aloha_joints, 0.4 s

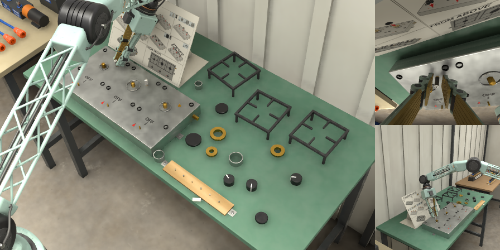R joints -20 69 48 23 88 -141, 860 435 88, -50 23 -83, -43 -90 0, 24. Torso joints 147. Camera 22 -810 1435, 43 46 -78, 67 -74 -6
[-0.342, 1.205, 0.842, 0.399, 1.539, -2.460, 0.14, 0.147]

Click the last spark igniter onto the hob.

[-0.340, 1.183, 0.846, 0.402, 1.555, -2.454, 0.14, 0.147]
